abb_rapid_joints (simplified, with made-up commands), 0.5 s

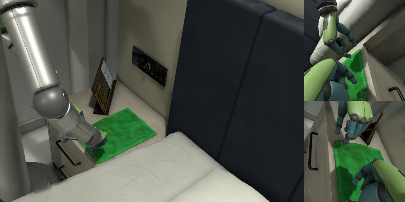R joints -7 44 -49 70 -38 11 53, 270 -303 511, 11 -4 -99, 62 79 4, 20, tips 15 22 125, 15 71 125, 7 44 74, -10 40 66, -22 39 59. L joints 16 2 -86 50 21 -3 -12, 266 -149 510, 18 -15 -97, -14 97 -18, 19, tips 15 -23 124, 15 -71 125, 7 -44 74, -10 -40 66, -22 -39 60. Camera -282 -1161 1577, 56 56 -61, 76 -65 9
T_ROB_R: MoveAbsJ [-7.0,44.4,-49.3,70.0,-38.0,10.7,53.0], v10, fine, tool0;
T_ROB_R: g_MoveTo 20.3;
T_ROB_R: Set_thumb [15.3,22.4,124.6];
T_ROB_R: Set_index [15.4,71.5,125.1];
T_ROB_R: Set_middle [6.7,44.1,74.0];
T_ROB_R: Set_ring [-9.8,40.4,66.0];
T_ROB_R: Set_little [-21.8,39.4,59.1];
T_ROB_L: MoveAbsJ [16.2,1.9,-86.0,50.0,20.8,-3.1,-11.7], v10, fine, tool0;
T_ROB_L: g_MoveTo 19.1;
T_ROB_L: Set_thumb [14.7,-23.0,124.5];
T_ROB_L: Set_index [15.3,-70.6,125.4];
T_ROB_L: Set_middle [6.5,-43.7,74.2];
T_ROB_L: Set_ring [-9.9,-40.3,65.8];
T_ROB_L: Set_little [-21.7,-39.2,59.5];

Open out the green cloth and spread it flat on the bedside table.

T_ROB_R: MoveAbsJ [-1.3,46.1,-59.4,72.4,-38.0,5.1,58.3], v100, fine, tool0;
T_ROB_R: g_MoveTo 20.8;
T_ROB_R: Set_thumb [15.5,21.6,123.9];
T_ROB_R: Set_index [15.4,71.9,125.1];
T_ROB_R: Set_middle [6.6,44.0,74.0];
T_ROB_R: Set_ring [-9.9,40.5,66.2];
T_ROB_R: Set_little [-21.4,39.6,58.6];
T_ROB_L: MoveAbsJ [18.2,5.5,-89.1,54.5,23.0,-4.4,-10.1], v40, fine, tool0;
T_ROB_L: g_MoveTo 19.6;
T_ROB_L: Set_thumb [14.8,-22.5,124.4];
T_ROB_L: Set_index [15.2,-70.8,125.3];
T_ROB_L: Set_middle [5.7,-44.0,73.5];
T_ROB_L: Set_ring [-9.9,-40.4,66.0];
T_ROB_L: Set_little [-21.3,-39.3,58.8];
